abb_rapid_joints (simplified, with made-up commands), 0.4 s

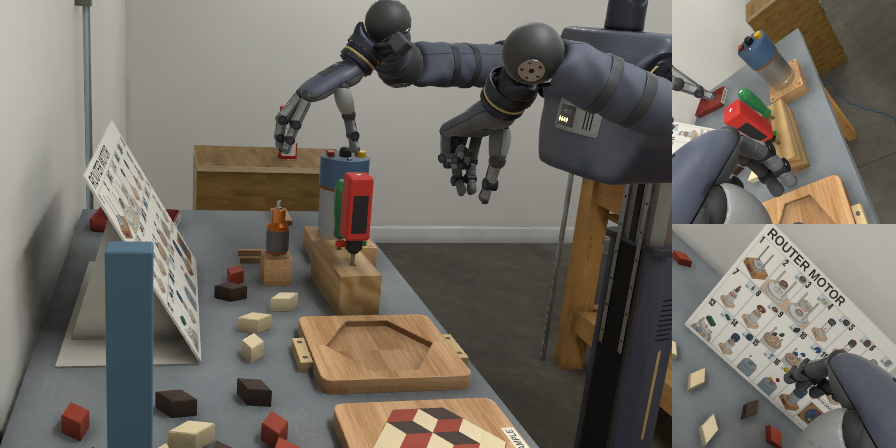R joints 88 2 -70 65 47 -90 61, 665 44 272, 0 0 -100, 100 -8 0, 96, tips 15 -11 123, 21 104 125, 4 106 125, -13 106 122, -28 104 102. L joints 79 56 -61 82 114 -92 -60, 530 290 258, 0 0 -100, -1 100 0, 29, tips 15 -25 124, 23 -69 125, 7 -69 125, -10 -40 66, -21 -39 59. Torso joints 743. Base. Camera 1144 1195 509, -39 -88 -28, -92 39 7
T_ROB_R: MoveAbsJ [88.3,1.7,-70.4,65.0,46.6,-89.8,60.8], v10, fine, tool0;
T_ROB_R: g_MoveTo 96.0;
T_ROB_R: Set_thumb [15.1,-11.0,123.3];
T_ROB_R: Set_index [21.0,104.3,124.6];
T_ROB_R: Set_middle [4.0,105.6,125.3];
T_ROB_R: Set_ring [-12.5,105.8,121.7];
T_ROB_R: Set_little [-28.2,104.2,102.3];
T_ROB_L: MoveAbsJ [78.9,56.5,-60.6,82.4,114.4,-91.9,-60.2], v10, fine, tool0;
T_ROB_L: g_MoveTo 29.2;
T_ROB_L: Set_thumb [14.6,-25.0,123.9];
T_ROB_L: Set_index [23.3,-69.0,125.1];
T_ROB_L: Set_middle [6.6,-69.4,125.0];
T_ROB_L: Set_ring [-9.7,-40.5,66.3];
T_ROB_L: Set_little [-21.3,-39.4,59.5];
Set_torso [743.0];
Set_base [0.0,0.0,0.0];

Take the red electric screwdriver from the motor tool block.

T_ROB_R: MoveAbsJ [87.0,2.8,-70.2,75.0,45.5,-97.0,69.0], v150, fine, tool0;
T_ROB_R: g_MoveTo 73.3;
T_ROB_R: Set_thumb [15.2,6.6,124.3];
T_ROB_R: Set_index [21.0,91.4,125.7];
T_ROB_R: Set_middle [4.0,91.7,125.3];
T_ROB_R: Set_ring [-12.5,89.9,121.7];
T_ROB_R: Set_little [-27.6,92.2,108.1];
T_ROB_L: g_MoveTo 29.4;
T_ROB_L: Set_thumb [14.7,-24.8,123.9];
T_ROB_L: Set_index [23.3,-69.2,125.2];
T_ROB_L: Set_middle [6.8,-69.7,125.1];
T_ROB_L: Set_ring [-9.7,-40.5,66.4];
T_ROB_L: Set_little [-21.2,-39.3,59.5];
